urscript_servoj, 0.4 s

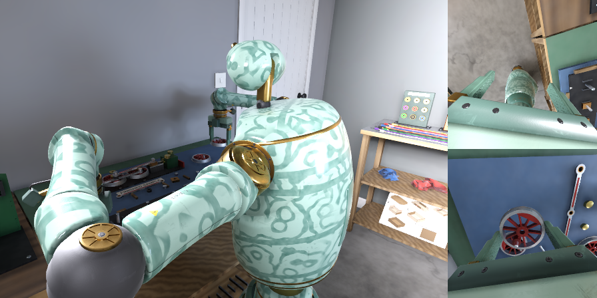R joints 88 87 -69 109 132 -119 -15, 413 -474 97, 0 0 -100, -97 23 0, 87. L joints 141 85 -118 130 -120 119 -140, 361 366 124, -1 -1 -100, 58 -82 0, 110. Torso joints 252. Base. Camera -58 717 508, 33 -88 -33, -93 -36 1
servoj([1.5274, 1.5180, -1.2051, 1.8959, 2.3029, -2.0819, -0.2599]) # right
rq_move(54) # right
servoj([2.4615, 1.4836, -2.0564, 2.2770, -2.0953, 2.0825, -2.4455]) # left
rq_move(0) # left
set_torso([0.252])
set_base([0.000, 0.000, 0.0000])

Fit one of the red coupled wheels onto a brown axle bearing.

servoj([1.6105, 1.3100, -1.2349, 2.1401, 2.3988, -2.1728, -0.3285]) # right
rq_move(87) # right
servoj([2.4560, 1.4830, -2.0601, 2.2756, -2.0950, 2.0738, -2.4424]) # left
set_torso([0.254])
